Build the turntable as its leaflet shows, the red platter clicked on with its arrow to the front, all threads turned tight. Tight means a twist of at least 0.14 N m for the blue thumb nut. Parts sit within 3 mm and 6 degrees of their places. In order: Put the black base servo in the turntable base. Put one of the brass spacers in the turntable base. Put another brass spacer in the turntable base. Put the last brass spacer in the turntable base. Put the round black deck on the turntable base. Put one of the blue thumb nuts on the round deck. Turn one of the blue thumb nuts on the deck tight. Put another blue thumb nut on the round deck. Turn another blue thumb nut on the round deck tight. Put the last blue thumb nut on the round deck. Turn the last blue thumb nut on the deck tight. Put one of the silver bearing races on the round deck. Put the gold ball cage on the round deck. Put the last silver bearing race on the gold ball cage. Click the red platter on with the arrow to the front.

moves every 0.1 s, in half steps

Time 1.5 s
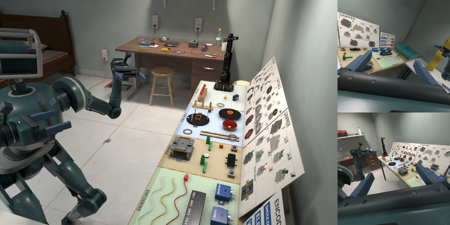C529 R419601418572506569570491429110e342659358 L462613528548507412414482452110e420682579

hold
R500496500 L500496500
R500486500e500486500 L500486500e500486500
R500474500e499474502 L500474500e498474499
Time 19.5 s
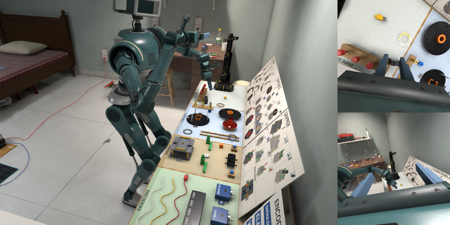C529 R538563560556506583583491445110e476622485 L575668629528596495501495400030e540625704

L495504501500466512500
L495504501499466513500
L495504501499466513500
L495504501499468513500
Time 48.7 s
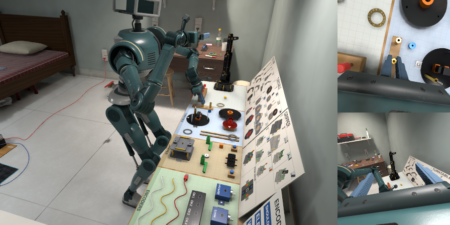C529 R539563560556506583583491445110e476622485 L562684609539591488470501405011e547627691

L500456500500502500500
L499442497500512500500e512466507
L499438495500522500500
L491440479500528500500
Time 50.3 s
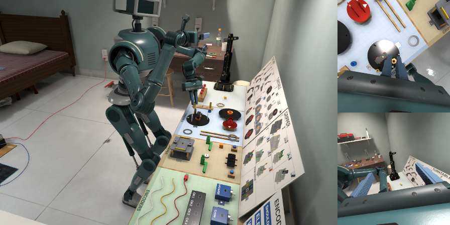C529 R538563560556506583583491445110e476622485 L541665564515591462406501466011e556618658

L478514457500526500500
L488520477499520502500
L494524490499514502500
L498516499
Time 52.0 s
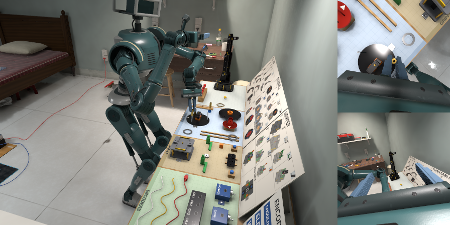C529 R538563560556506583583491445110e476622485 L539673560509591460402500478011e555622654

L500510500
L500506500
hold
L500500500
hold
L500502500
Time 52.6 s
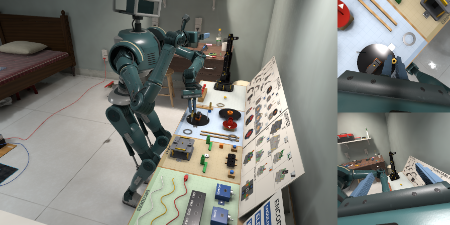C529 R538563560556506583583491445110e476622485 L539674560509591460402500478011e554623654

L500516500
L500534500
L500540500
L500538500
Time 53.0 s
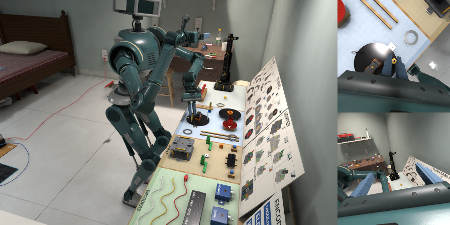C529 R539563560556506583583491445110e476622485 L539680560509591460402500479011e553626654

L500530500
L500518500
L500508500
L500502500501500498500
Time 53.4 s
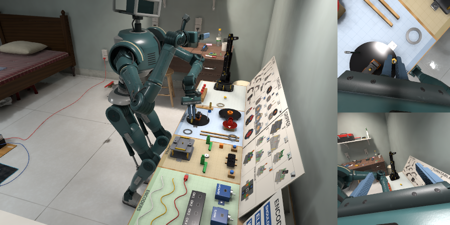C529 R538563560556506583583491445110e476622485 L539685560509591460402500479011e552628655

hold
L500502500500500500500
L500502500500500500511
hold
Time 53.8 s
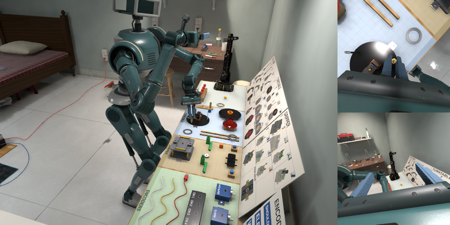C529 R538563560556506583583491445110e476622485 L539685560509591460402501479012e552628654

hold
hold
L500496500e503492499
L500478500e507482500
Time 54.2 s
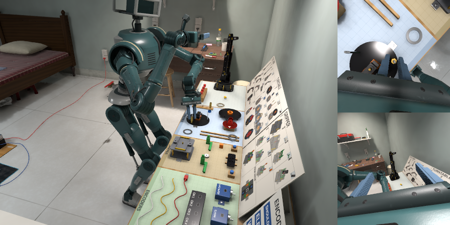C529 R539563560556506583583491445110e476622485 L539685560509591461402501479022e552627654

L500458500
L502444501500492500500
L504440505499482502506
L516454521500474500500
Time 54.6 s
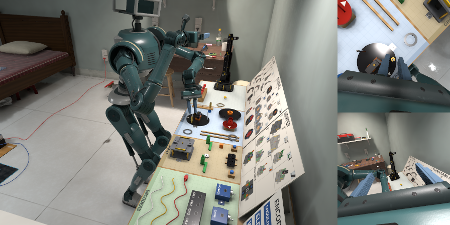C529 R538563560556506583583491445110e476622485 L539674560512591461404500472027e554622654

L531472539500470500500
L543488553498466499500
L550496561498464499500
L550500566500464500500
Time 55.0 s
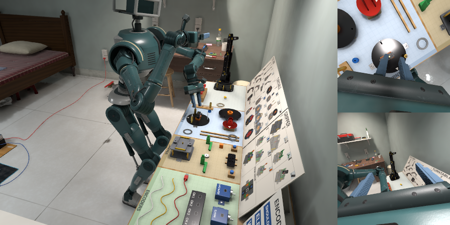C529 R538563560556506583583491445110e476622485 L548670571522591464414501449028e555621664

L551500564500466500500
L552502567500466500500
L551502568500464500500e495492553
L551500568500464500500
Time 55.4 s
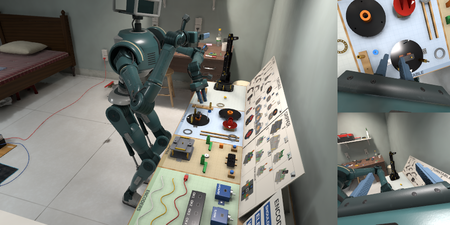C529 R538563560556506583583491445110e476622485 L559670586530591471431500428028e554621676

L552500567501464498500
L548502565501464498500
L546504561500466500500
L537516549500468500500
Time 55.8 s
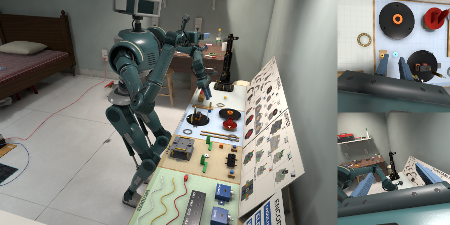C529 R538563560556506583583491445110e476622485 L569670600537591480453500412028e552620686

L527530537500470500500
L515532522500478500500
L506526510500486500500
L501516503501492498500
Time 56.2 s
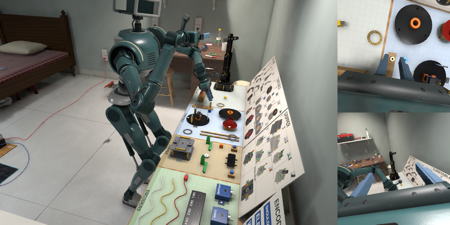C529 R538563560556506583583491445110e476622485 L573676605540591487469500405028e550623688

hold
hold
hold
L503518499
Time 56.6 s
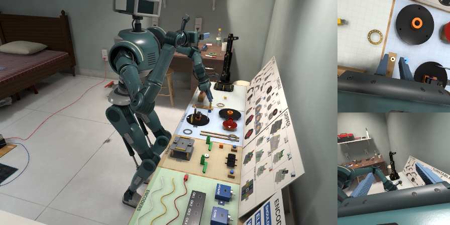C529 R538563560556506583583491445110e476622485 L573677605541590487470500405028e550623688

L504536500
L502536501
L500524500e499502497
L498512499
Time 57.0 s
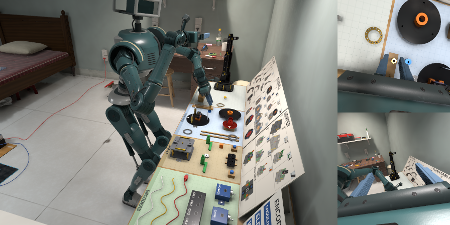C529 R539563560556506583583491445110e476622485 L574684605541590488470500405028e549626687

L500504500
hold
hold
L500500500500500500472
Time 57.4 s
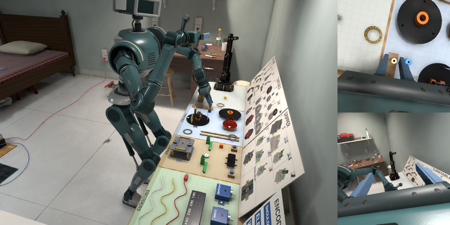C529 R538563560556506583583491445110e476622485 L574684605541590487470500405028e549625687

hold
hold
hold
hold
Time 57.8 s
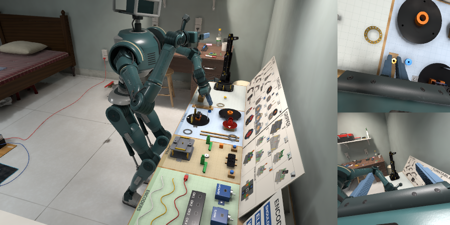C529 R538563560556506583583491445110e476622485 L574684605541590487470500405011e549625687

hold
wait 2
L500478500
L500456500
L501438498
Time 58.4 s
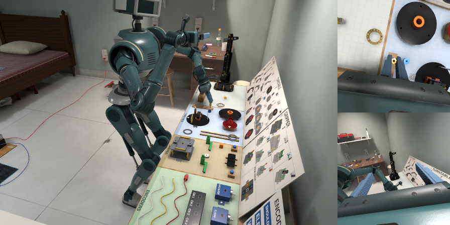C529 R538563560556506583583491445110e476622485 L574678605541590487470500405011e550624688

L498428492
L490434464
L481452433
L477474413
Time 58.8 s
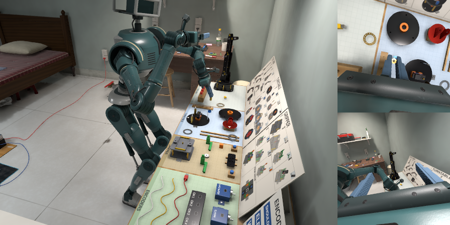C529 R539563560556506583583491445110e476622485 L571666595541590488470501405011e554620680

L476490405
L474498404
L473500406
L475502412
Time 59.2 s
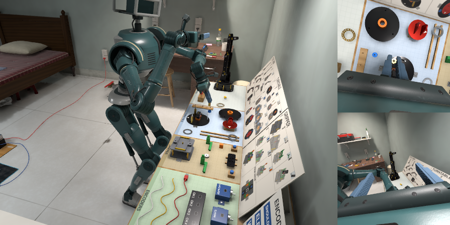C529 R539563560556506583583491445110e476622485 L565665574541590488470501405011e555621658

L478506425
L488516454
L493524480
L499518495
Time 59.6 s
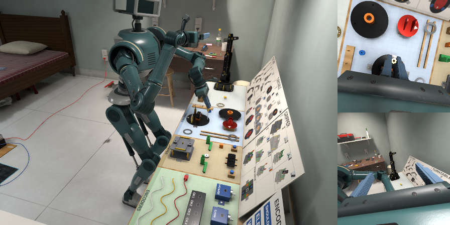C529 R538563560556506583583491445110e476622485 L563669566541590488470501405011e553623647

hold
hold
hold
L500504500
L500508500
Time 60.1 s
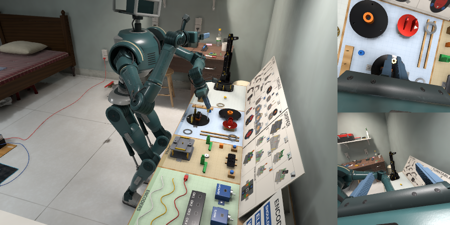C529 R538563560556506583583491445110e476622485 L563669565541590488470501405011e553623647

L500510500
L502508501
hold
hold
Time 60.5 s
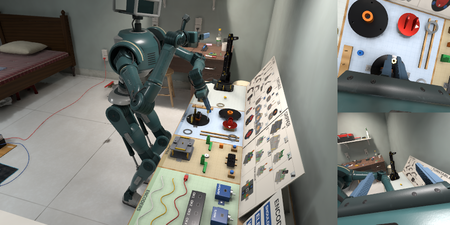C529 R539563560556506583583491445110e476622485 L563671566541590488470501405011e553624647

hold
L500508500
L500514500
L500514500
L498510499
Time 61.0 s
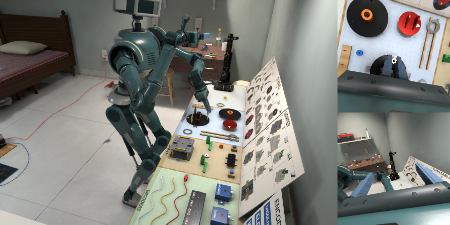C529 R539563560556506583583491445110e476622485 L563673566541590488470501405011e552625647

hold
hold
L500500500
Le503492502
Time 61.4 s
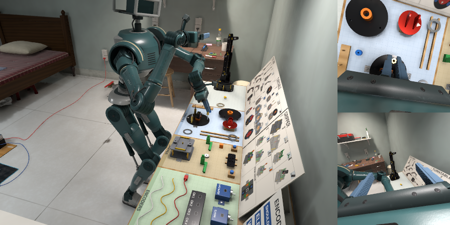C529 R538563560556506583583491445110e476622485 L563674565541590487470501405011e552625647

hold
hold
L500518500
L500534500
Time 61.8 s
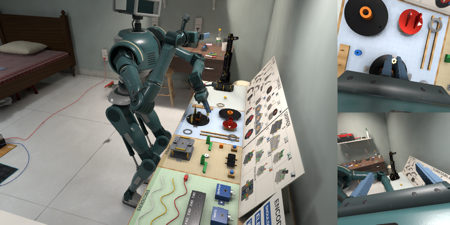C529 R538563560556506583583491445110e476622485 L563677566541590488470501405011e552625647

L500542500
L500538500
L500528500
L500518500
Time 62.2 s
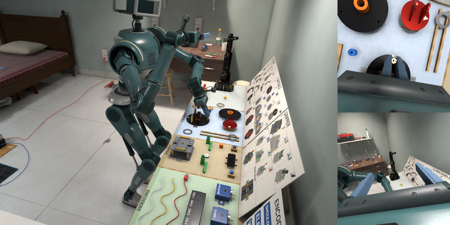C529 R538563560556506583583491445110e476622485 L563684566541590488470501405011e551629647

L500508500
hold
hold
L500502500500500500511
hold
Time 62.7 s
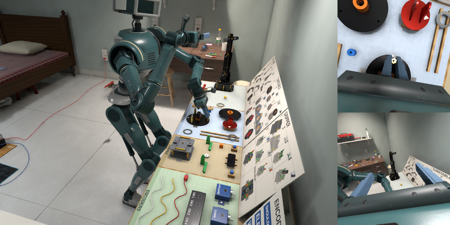C529 R538563560556506583583491445110e476622485 L563684565542590487470501405012e550629647

hold
L500500500
L500488500
L500466500
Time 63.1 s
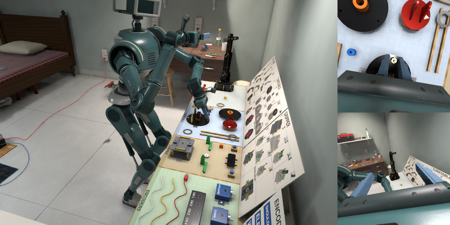C529 R539563560556506583583491445110e476622485 L563684566542590487470501405022e551629647

L506446501500504500500
L513436505500510500500
L533446515500516500528
L561472526500524500500
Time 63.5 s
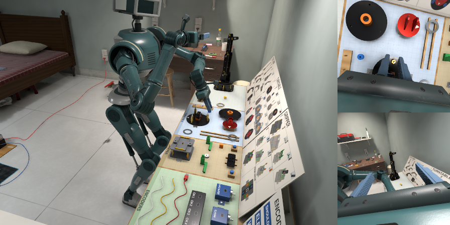C529 R538563560556506583583491445110e476622485 L567672567541590485463501407027e554623651

L584492535500528500500
L593498540500528500500
L594500541498528499500
L593502540498530499500
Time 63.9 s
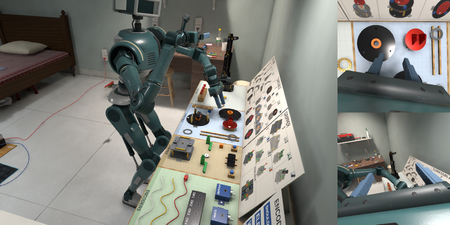C529 R538563560556506583583491445110e476622485 L586671575536590476444501417050e556619663

L583512536498530499500
L563532527498526499500
L538542518501522498500
L517540507501516498500
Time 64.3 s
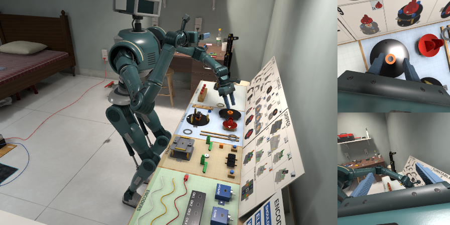C529 R539563560556506583583491445110e476622485 L600676581531590469429500430050e556619668

L503530502500508500500
hold
L500502500
hold
hold
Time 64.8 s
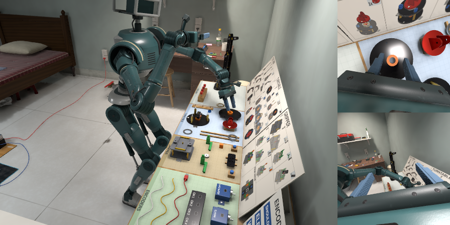C529 R538563560556506583583491445110e476622485 L601680582530590468426500433050e555621668

L500518500
L499534502
L499534502
L500524500
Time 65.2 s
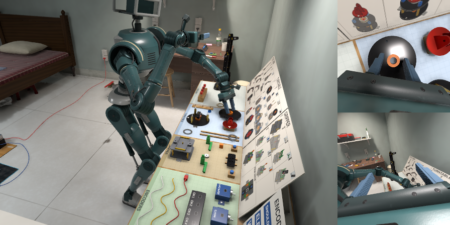C529 R539563560556506583583491445110e476622485 L601686582530590468426500432050e554623668

L500514500
L500504500
hold
L500500500500502500474
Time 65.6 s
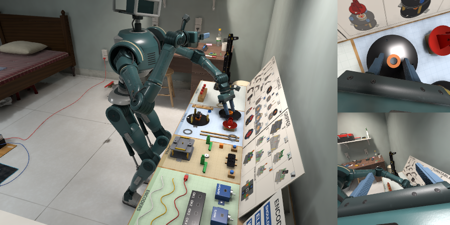C529 R538563560556506583583491445110e476622485 L601687582530590468426500433050e554624667

hold
hold
hold
hold
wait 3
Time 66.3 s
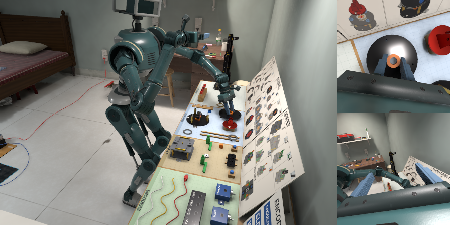C529 R538563560556506583583491445110e476622485 L601687582530590468426500433033e554624667

L501474498
L497446498
L484422495
L464418491
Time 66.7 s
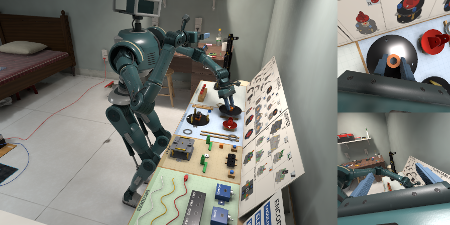C529 R539563560556506583583491445110e476622485 L599677581530590468426500433033e555620669

L435440485
L407470477
L395490474e501502491
L393498473e500504484
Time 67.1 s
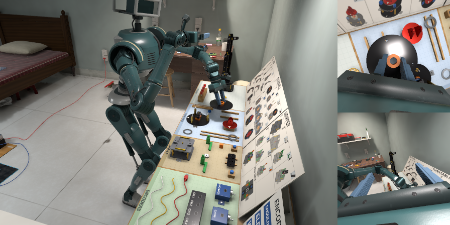C529 R538563560556506583583491445110e476622485 L581669577530590468426501433033e556618670

L391500472e499508474
L391500472
L397504475
L408510479
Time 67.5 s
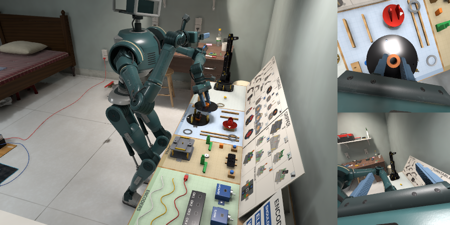C529 R538563560556506583583491445110e476622485 L558669571530590468426501433033e556620663

L441522487
L474528492
L492520498
hold
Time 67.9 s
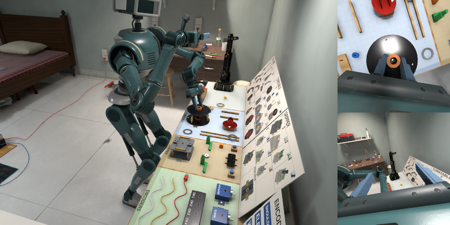C529 R539563560556506583583491445110e476622485 L549673569530590468426500433033e554624660

hold
hold
L503504499
L503508499
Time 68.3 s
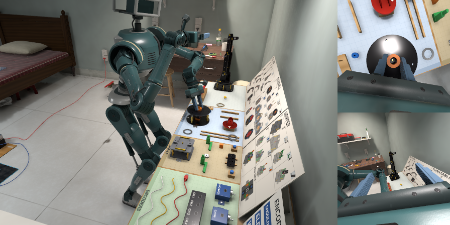C529 R538563560556506583583491445110e476622485 L550674569530590468426500433033e554624660

L500508500
L500506500
L500504500
hold
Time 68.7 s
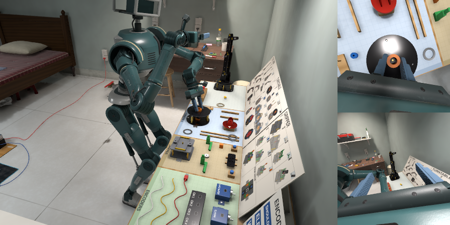C529 R539563560556506583583491445110e476622485 L550675569530590468426500433033e554625660

hold
L500506500
L500512500
L500514500
L500510500
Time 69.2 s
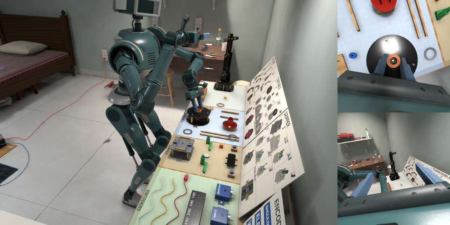C529 R539563560556506583583491445110e476622485 L550678569530590468426500433033e553626660

L500508500
L500508500
L499506502
hold
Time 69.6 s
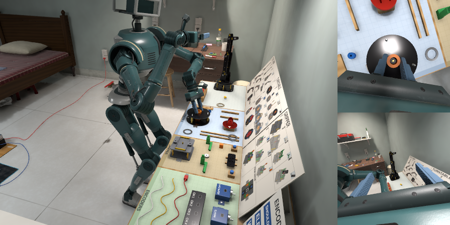C529 R538563560556506583583491445110e476622485 L550679569530590468426500433033e553627660

hold
L500504500500500500511
hold
hold
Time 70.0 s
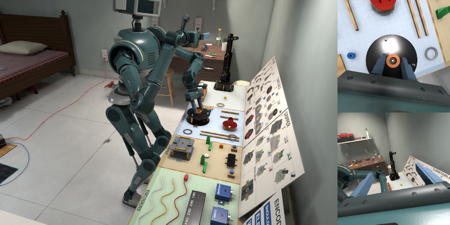C529 R538563560556506583583491445110e476622485 L549679569530590467425500433043e553627660

hold
hold
L501488503502498501500
L501470503502496501489
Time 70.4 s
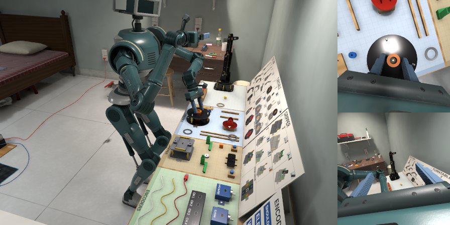C529 R539563560556506583583491445110e476622485 L549677569530590468426501433044e553627660

L508462509504490505500
L519468523507480511500
L534482538510472515500
L544496548512470516500
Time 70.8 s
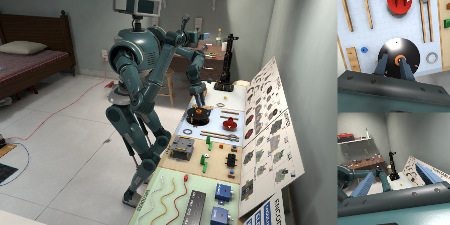C529 R538563560556506583583491445110e476622485 L555672575526594478438499421033e555623661

L548500553512472516500
L547502555509472517500
L542504552509470517500
L537508544511470518500
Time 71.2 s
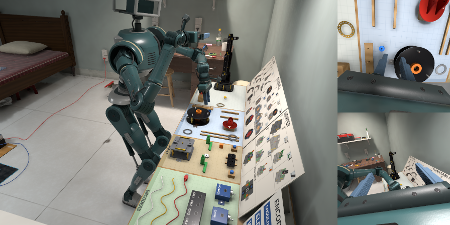C529 R538563560556506583583491445110e476622485 L564672587518598490457499410033e555622667

L532518537511470518500
L526528531509472517500
L517540526507474516500
L511550518505474515500
